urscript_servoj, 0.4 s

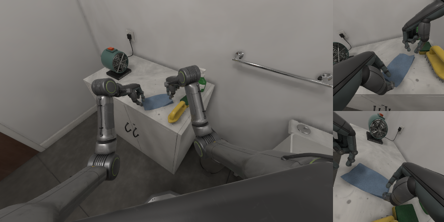R joints 33 1 109 8 -101 8, 682 -144 83, 2 11 -99, 99 14 4, 6, tips 18 39 148, 18 73 149, 8 52 89, -12 48 78, -25 46 71. L joints 34 -5 103 23 -96 3, 663 25 78, -8 -32 -95, -90 42 -7, 6, tips 18 -38 148, 18 -73 149, 8 -52 89, -12 -48 79, -25 -47 71. Torso joints 787. Camera 132 -15 611, 63 -13 -77, -20 -98 0
servoj([0.5843, 0.0254, 1.9019, 0.1315, -1.7618, 0.1352]) # right
rq_move(242) # right
set_thumb([0.018, 0.039, 0.148]) # right
set_index([0.018, 0.073, 0.149]) # right
set_middle([0.008, 0.052, 0.089]) # right
set_ring([-0.012, 0.048, 0.078]) # right
set_little([-0.025, 0.046, 0.071]) # right
servoj([0.5938, -0.0797, 1.7922, 0.3953, -1.6705, 0.0449]) # left
rq_move(241) # left
set_thumb([0.018, -0.038, 0.148]) # left
set_index([0.018, -0.073, 0.149]) # left
set_middle([0.008, -0.052, 0.089]) # left
set_ring([-0.012, -0.048, 0.079]) # left
set_little([-0.025, -0.047, 0.071]) # left
set_torso([0.787])

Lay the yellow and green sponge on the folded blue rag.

servoj([0.6541, 0.1832, 1.8600, 0.3652, -1.7804, 0.0651]) # right
set_thumb([0.017, 0.039, 0.148]) # right
set_middle([0.007, 0.052, 0.088]) # right
set_ring([-0.012, 0.047, 0.078]) # right
set_little([-0.025, 0.046, 0.070]) # right
servoj([0.6425, 0.0460, 1.9169, 0.4577, -1.8122, 0.1469]) # left
rq_move(242) # left
set_thumb([0.018, -0.039, 0.148]) # left
set_ring([-0.012, -0.048, 0.078]) # left
